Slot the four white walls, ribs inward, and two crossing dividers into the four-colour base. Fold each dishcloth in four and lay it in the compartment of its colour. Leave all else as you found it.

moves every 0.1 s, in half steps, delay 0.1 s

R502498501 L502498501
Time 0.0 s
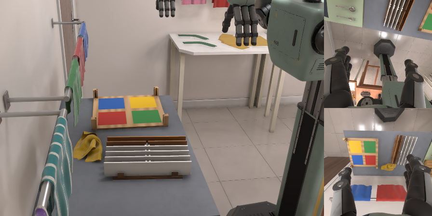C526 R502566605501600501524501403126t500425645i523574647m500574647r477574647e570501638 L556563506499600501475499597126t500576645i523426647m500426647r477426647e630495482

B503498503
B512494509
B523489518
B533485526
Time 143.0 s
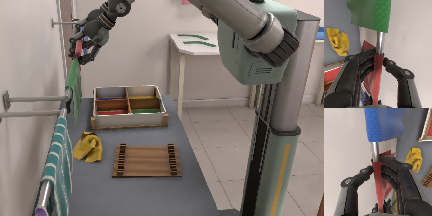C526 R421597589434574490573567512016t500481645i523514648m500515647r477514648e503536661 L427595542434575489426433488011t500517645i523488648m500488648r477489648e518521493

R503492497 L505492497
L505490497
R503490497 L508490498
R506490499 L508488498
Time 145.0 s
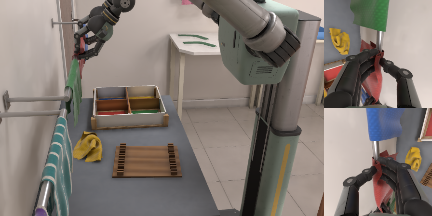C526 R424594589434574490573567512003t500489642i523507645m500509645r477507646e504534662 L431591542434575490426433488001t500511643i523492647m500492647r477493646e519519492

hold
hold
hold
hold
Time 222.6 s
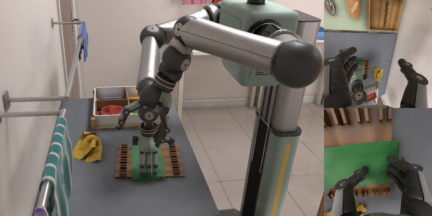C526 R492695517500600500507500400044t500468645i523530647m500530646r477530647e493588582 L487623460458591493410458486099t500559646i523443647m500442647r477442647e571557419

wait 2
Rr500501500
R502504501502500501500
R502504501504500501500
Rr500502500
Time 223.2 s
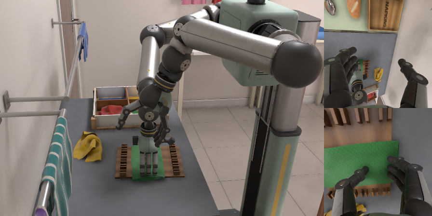C526 R492695517500600500507500400043t500468645i523530647m500529647r477529647e494588582 L487623460458591493410458486099t500559646i523443647m500442647r477442647e571557419

Rm500502500
hold
R501502504t500504500i500497500m500497500r500497500
Rt500505500i500495500m500495500r500495500
R503504503t500505500
Rt500505500i500495500m500495500r500495500
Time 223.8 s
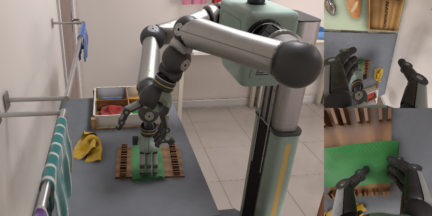C526 R492695517500600501507501400041t500470645i523529647m500529646r477529646e494588581 L487623460458591493410458486099t500559646i523443647m500442647r477442647e571557419

Rt500505500i500495500m500495500r500495500
Rt500505500i500495500
Rt500505500i500495500m500495500r500495500
Rt500505500i500495500r500495500
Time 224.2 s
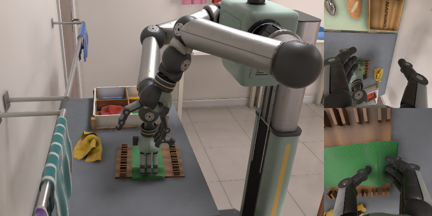C526 R492695517500600501507501400030t500476645i523525647m500524646r477524646e494588581 L487623460458591493410458486099t500559646i523443647m500442647r477442647e571557419

Rt500505500i500495500m500495500r500495500
Rt500505500i500495500m500495500r500495500
Rt500505500i500495500m500495500r500495500
Rt500505500i500495500m500495500r500495500
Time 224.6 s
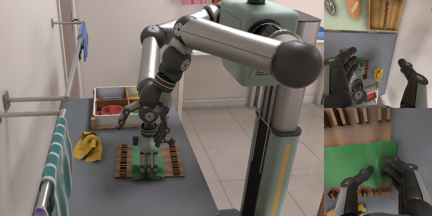C526 R493695517500600501507501400020t500481645i523520647m500519646r477518646e494588581 L487623460458591493410458486099t500559646i523443647m500442647r477442647e571557419

Rt500505500i500495500m500495500r500495500
Rt500505500i500495500m500495500r500495500
Rt500505500i500495500m500496500r500495500
Rt500505500i500496500m500496500r500495500
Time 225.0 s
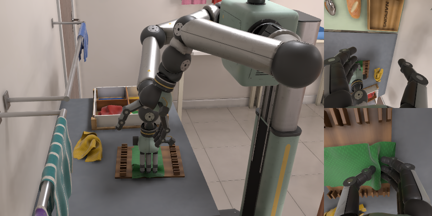C526 R493695517500600501507501400010t500486645i523515646m500514646r477513646e494588581 L487623460458591493410458486099t500559646i523443647m500442647r477442647e571557419

Rt500505500i500496500m500496500r500495500
Rt500506500i500495500m500495500r500495500
Rt500501499m500495500r500495500
Ri500495500m500499500r500494500
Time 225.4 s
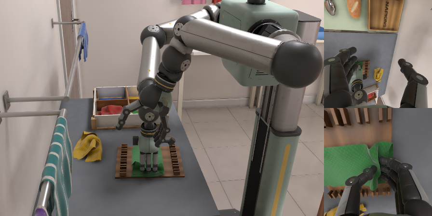C526 R493695517500600502507502400005t500489646i523511647m500512647r477508647e494588581 L487623460458591493410458486099t500559646i523443647m500442647r477442647e571557419

Ri500495500m500499499r500494500
R501504506i500495500r500494499
Ri500494499
Rt500501500i500494500
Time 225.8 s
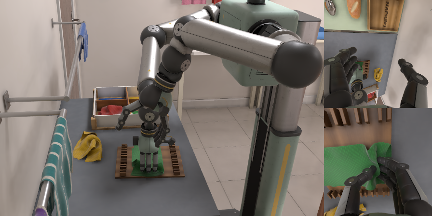C526 R493695517500600502507502400005t500488645i523507647m500511647r477504647e494588581 L487623460458591493410458486099t500559646i523443647m500442647r477442647e571557419

Rt500504498i500498499m500498499
Rt500508497i500497498m500496499r500496498
Rt500512495i500496497m500494498r500494497
Rt500512495
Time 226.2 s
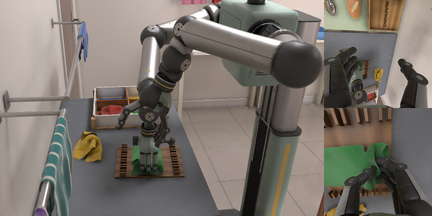C526 R492695517500600502507502400004t500489645i523503646m500510646r477501646e494588581 L487623460458591493410458486099t500559646i523443647m500442647r477442647e571557419

R501504504
hold
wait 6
R501494504
R500490508
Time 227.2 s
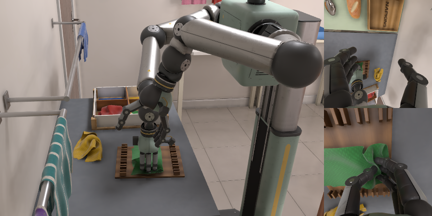C526 R492695517500600502507502400003t500490645i523501645m500511646r477499646e494588581 L487623460458591493410458486099t500559646i523443647m500442647r477442647e571557419

R500482508
R502474510
R501464512
R499458515
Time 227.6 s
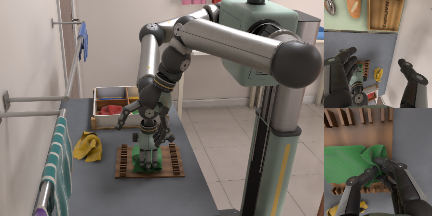C526 R492692518500600502507502400001t500492644i523501645m500512647r477496644e493586583 L487623460459591493410458486099t500559646i523443647m500442647r477442647e571557419

R500454518
R501448522
R500446527m500492497e488446519
R501448529e491440521
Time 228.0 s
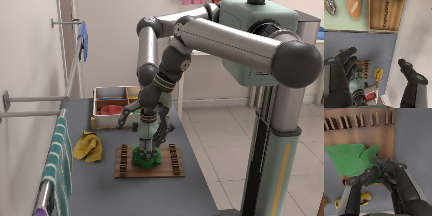C526 R492682522500600502507502400001t500493643i523500645m500512647r477496644e490580588 L487623460458591493410458486099t500559646i523443647m500442647r477442647e571557419

R501448529e491446523 Le498502500
R501448529i500499500e493446524
R501448529e495450524
R501450531e495460530
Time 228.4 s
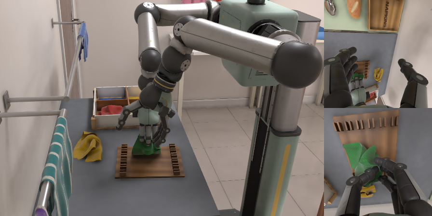C526 R491670528500600502507502400001t500494643i523500644m500512647r477496644e488567593 L487623460459591493410458486099t500559646i523443647m500442647r477442647e571557419

R501448531r500499500e498456527
R501450531e503446522
R502450533e504446526
R503454536500498500500
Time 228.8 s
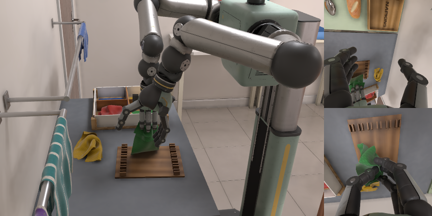C526 R491661533500600502507502400001t500494643i523499645m500512647r477496644e487556600 L487623460459591493410458486099t500559646i523443647m500442647r477442647e571557419

R501456539
R501456541500498498500
R502458543
R502460545500498500500
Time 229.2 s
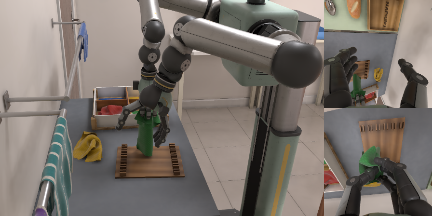C526 R491651541499600501508501400001t500494643i523499645m500512647r477496644e487549609 L487623460458591493410458486099t500559646i523443647m500442647r477442647e571557419

R502464545500496500500i500499500
R503466547500496500500e512462542
R502468551500496500500e520450540
R504468550500496500500e517462545
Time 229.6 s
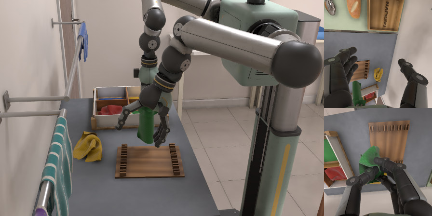C526 R491642551500600501510501401001t500494643i523499645m500512647r477495644e489542620 L487623460458591493410458486099t500559646i523443647m500442647r477442647e571557419

R504470552m500491497e514478550
R502472553500496498500e514484552
R500474553
R503476555500498500500
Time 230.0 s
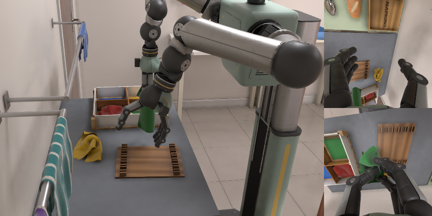C526 R491635562500600500513500401001t500494643i523499645m500512647r477495644e492535631 L487623460458591493410458486099t500559646i523443647m500442647r477442647e571557419

R503480557500498500500
R501484557500498500500
R499486558500498500500
R500490560500498500500
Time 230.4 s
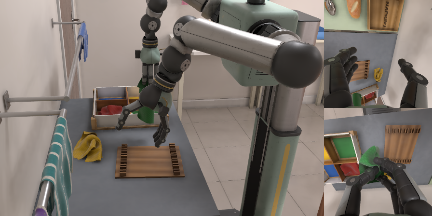C526 R491631574500600500515500401001t500494643i523499645m500512647r477495644e496534644 L487623460458591493410458486099t500559646i523443647m500442647r477442647e571557419

R500494560e523500552
R498496560e524500550
R498498560e524504550
R500500560e530498546
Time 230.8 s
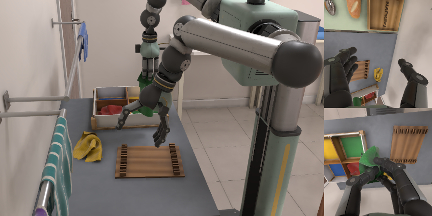C526 R490630587500600500516500401001t500494643i523499645m500512647r477495644e501534656 L487623460458591493410458486099t500559646i523443647m500442647r477442647e571557419

R499500558e534490539
R497500558e533496542
R500500551
R500500545
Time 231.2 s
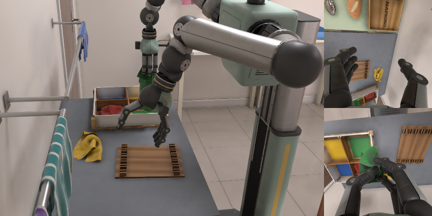C526 R489630598500600500516500401001t500494643i523499645m500512647r477495644e508534667 L487623460459591493410458486099t500559646i523443647m500442647r477442647e571557419

R499498537
R499500531
R499500523
R502498516 L502498501
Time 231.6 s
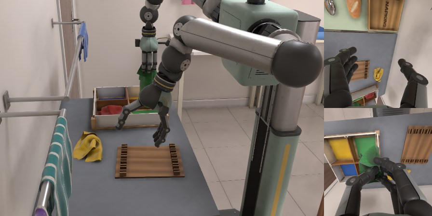C526 R489630607501600500516500401001t500494643i523499645m500512647r477495644e513536674 L487623460458591493410458486099t500559646i523443647m500442647r477442647e571557419

R502498508
hold
hold
hold
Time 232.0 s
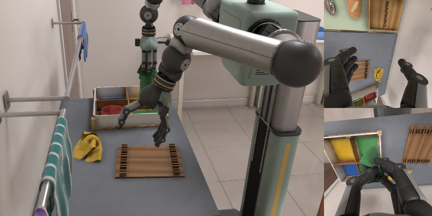C526 R489630610501600500516500401001t500494643i523499645m500512647r477495644e514537676 L487623461458591493410458486099t500559646i523443647m500442647r477442647e571557419

hold
hold
hold
hold
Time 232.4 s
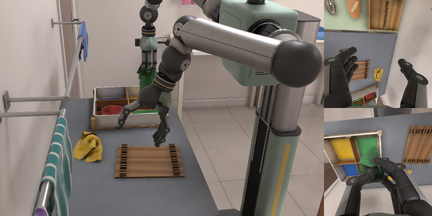C526 R489630610501600500516500401001t500494643i523499645m500512647r477495644e514537676 L487623460458591493410458486099t500559646i523443647m500442647r477442647e571557419

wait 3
Rt500506498
Rt500504498i500501500m500492497
Rt500503499m500493498r500501501
hold
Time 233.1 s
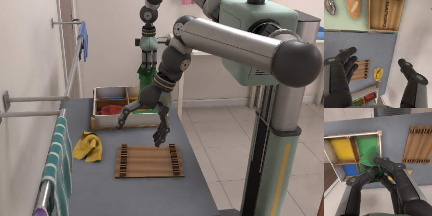C526 R489630610501600500516500401001t500494643i523499645m500512648r477496644e514537676 L487623460458591493410458486099t500559646i523443647m500442647r477442647e571557419

Rt500502499i500501501
hold
hold
Rt500502499m500494498r500501500
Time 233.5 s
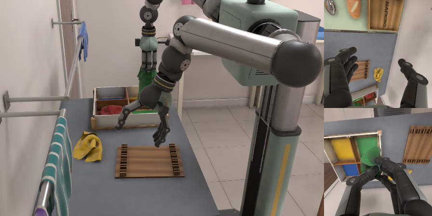C526 R489630610501600500516500401001t500493643i523500645m500512648r477497645e514537676 L487623460458591493410458486099t500559646i523443647m500442647r477442647e571557419

hold
hold
hold
hold
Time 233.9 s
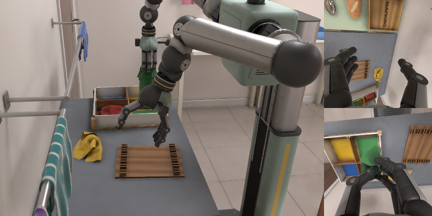C526 R489630610501600500516500401001t500493643i523500646m500512648r477497645e514537676 L487623460458591493410458486099t500559646i523443647m500442647r477442647e571557419

R504500489t500503499
R503502477500502502500r500499500
R503502468500504502500m500493498
R502502467500504500500
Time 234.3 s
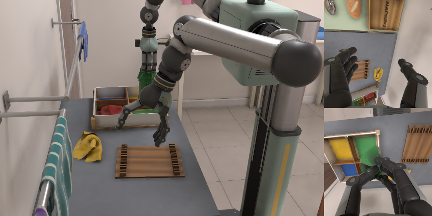C526 R489631606500600500515500401001t500493644i523500646m500512648r477497645e512536673 L487623461458591493410458486099t500559646i523443647m500442647r477442647e571557419

R502502465t500504499
R503502462500504500500e477488464
R503506460498504500500m500493497e478490460
R503508460498504500500i500499499
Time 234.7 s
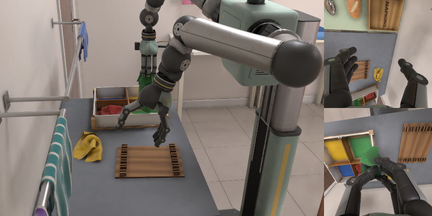C526 R489631598500600500512500401001t500493644i523500646m500512648r477497645e507534666 L487623460459591493410458486099t500559646i523443647m500442647r477442647e571557419

R504514458t500504498
R504520456500504500500
R502524456
R503526460
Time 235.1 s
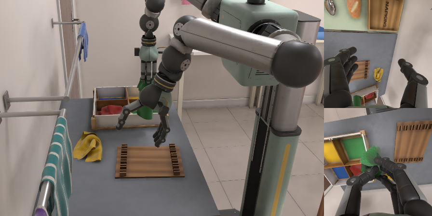C526 R489635588500600500509500400001t500494644i523500645m500512648r477497645e501534657 L487623460458591493410458486099t500559646i523443647m500442647r477442647e571557419

R502530465
R503530468498502500500
R504530472
R502530473
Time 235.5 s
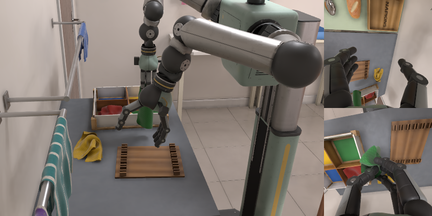C526 R489642580500600500508500400001t500494644i523499645m500512648r477497645e496537648 L487623460458591493410458486099t500559646i523443647m500442647r477442647e571557419

R502528475e484508461
R502526475e485510462
R503524477500502500500
R503524477
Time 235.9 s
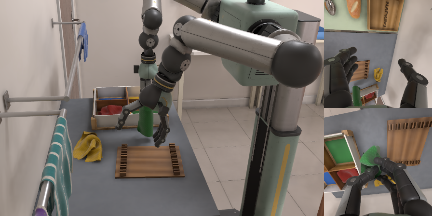C526 R489648574500600500508500400001t500494644i523499645m500512648r477497645e492540640 L487623460458591493410458486099t500559646i523443647m500442647r477442647e571557419

R501520477
R503518477
R504516474
R504514474
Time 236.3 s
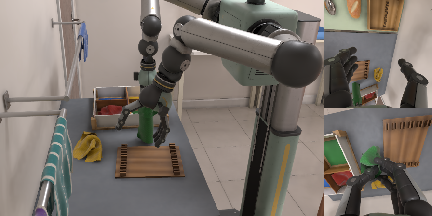C526 R490653569500600500507500400001t500494644i523499645m500512648r477497645e489544633 L487623460458591493410458486099t500559646i523443647m500442647r477442647e571557419

R502512475
R502510473
R504508472
R504508472
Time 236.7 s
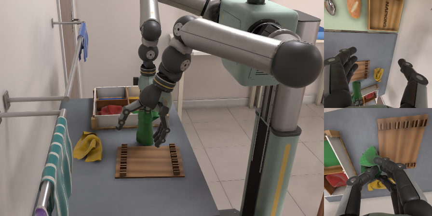C526 R490656562500600500507500400001t500494644i523499645m500512648r477497645e487547627 L487623460458591493410458486099t500559646i523443647m500442647r477442647e571557419

R502508473
R504508472
R504510474e498506467
R504510474
